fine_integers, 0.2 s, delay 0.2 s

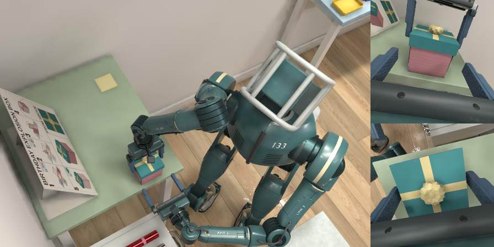R 311 -316 880, 8 15 -99, 90 -44 1, 109. L 355 -231 867, -44 -90 -3, -90 44 0, 110. Base. Camera 852 41 2285, -47 -20 -86, -53 84 9
31136,-31647,88012,-25886,-16103,-2310,10921,35493,-23125,86655,8844,-14162,8545,10966,0,0,0

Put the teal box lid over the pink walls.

29562,-34975,93640,-25886,-16103,-2297,10962,35492,-23132,86658,8839,-14165,8550,10966,4,-9,2
